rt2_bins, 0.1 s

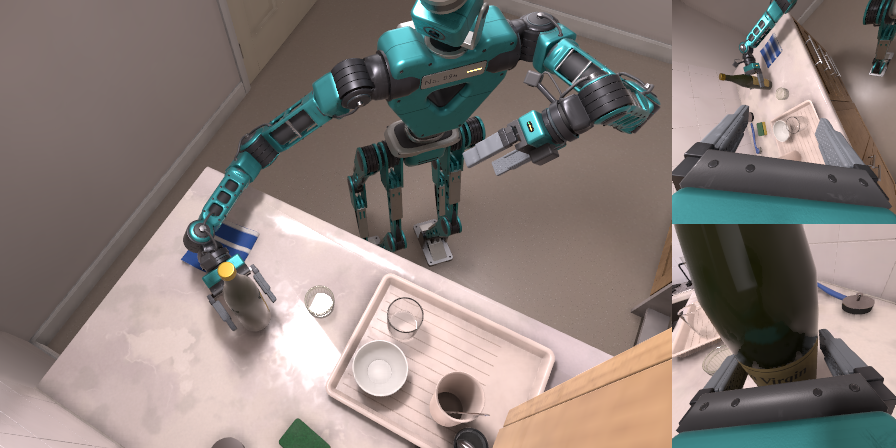R 440 -581 999, 89 35 -29, 37 -93 0, 94. L 407 -83 1307, -15 -69 -71, -7 72 -69, 94. Camera 832 -450 2069, -45 9 -89, 28 96 -5

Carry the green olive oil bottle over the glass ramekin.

0 128 128 128 128 128 127 0 128 128 128 128 128 128 0
